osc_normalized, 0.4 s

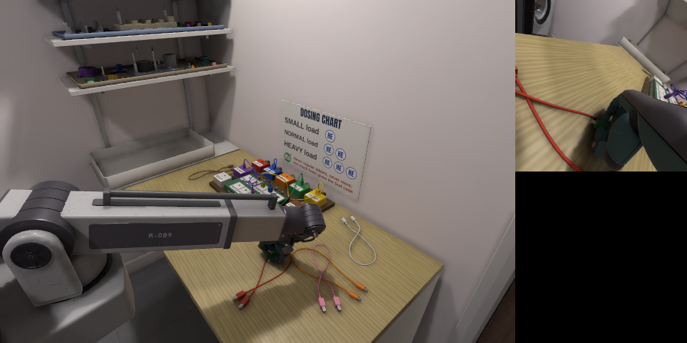R 525 -139 -3, -4 0 -100, -13 99 0, 0, tips 17 36 103, 19 58 103, 6 35 83, -8 30 75, -17 31 67. Base. Camera 45 -591 693, 60 63 -49, 72 -70 -3

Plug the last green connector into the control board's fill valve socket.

[-0.002, -0.003, 0.089, 0.000, 0.000, 0.000, 1.00, 0.004, 0.005, -0.007, 0.000, 0.000, 0.000, 0.001, -0.014, -0.038, 0.002, -0.009, -0.031, 0.003, -0.008, -0.035, 0.000, 0.000, 0.000]
